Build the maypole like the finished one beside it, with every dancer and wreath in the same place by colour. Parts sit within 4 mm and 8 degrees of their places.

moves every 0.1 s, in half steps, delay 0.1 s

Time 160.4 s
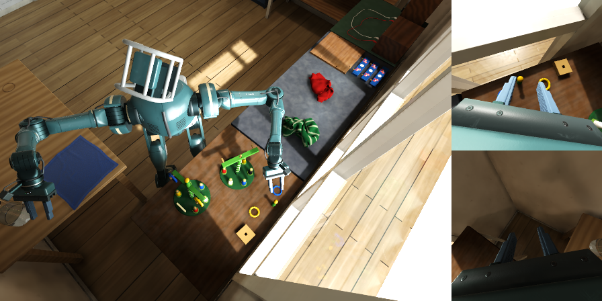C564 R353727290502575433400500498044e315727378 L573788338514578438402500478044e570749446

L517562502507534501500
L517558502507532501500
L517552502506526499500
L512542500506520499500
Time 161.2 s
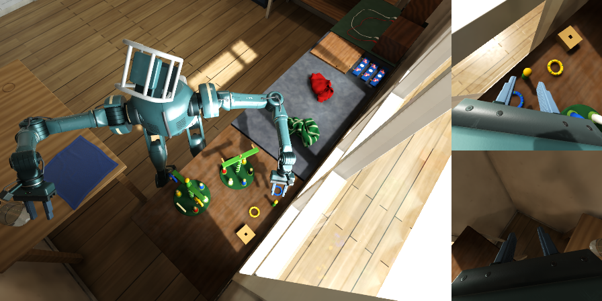C564 R353727290502575433400500498044e315727378 L579807338493583444401500513044e571753442

hold
L500498500500502500500
L499512494
L498534483500500500500
L497556474
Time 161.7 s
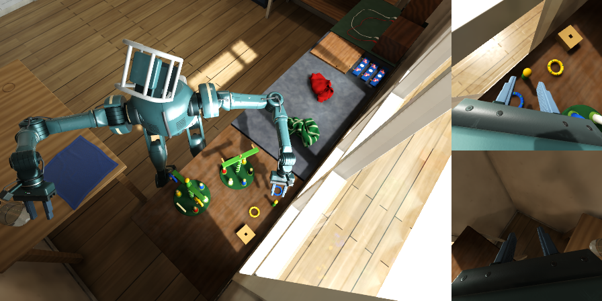C564 R353727291502575433400500498044e315727378 L578809337492583444401500513044e571753442

L495566471
L496562472
L496552477498500501500
L497542481
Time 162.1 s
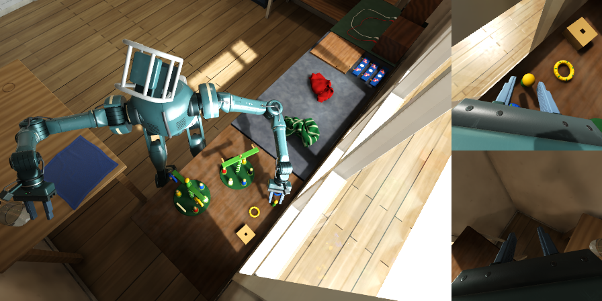C564 R353727290502575433400500498044e315727378 L578822331492583444401499513044e570760435

L500532487
L500518491
L498508496
L500502500
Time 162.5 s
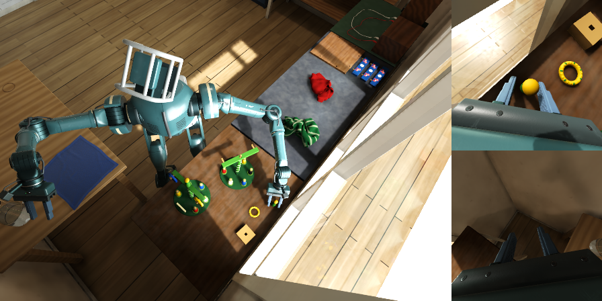C564 R353727290502575433400500498044e315727378 L577828328492582444401499513044e569763431

hold
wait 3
L501498502
hold
hold
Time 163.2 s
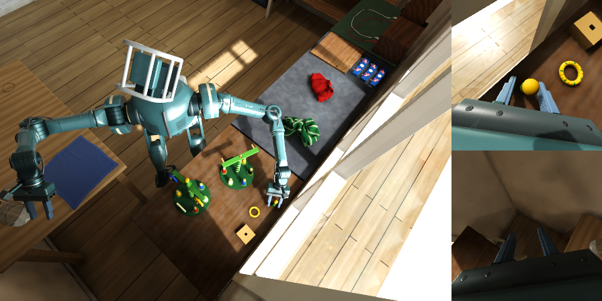C564 R353727290502575433400500498044e315727378 L577828328492582444401499513044e569763431

hold
L500500500500500500460
L500500500500500500460
L500500500500500500460
hold
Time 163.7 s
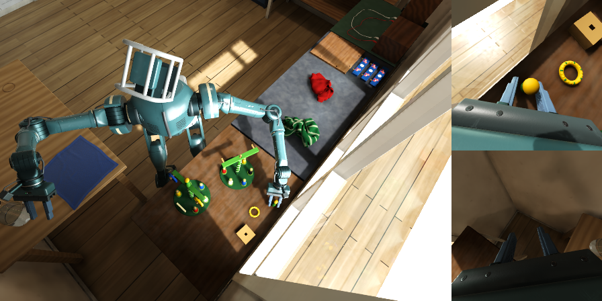C564 R353727290502575433400500498044e315727378 L577828328492582444401499513031e569763431

hold
hold
L500490500
L500468500
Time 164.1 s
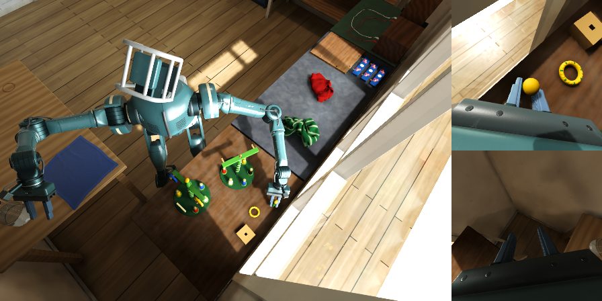C564 R353727290502575433400500498044e315727378 L577828328492582444401499513020e569763431

L496444505500502500500
L489424513500504500500
L478414526500510500500
L462416543500518500500
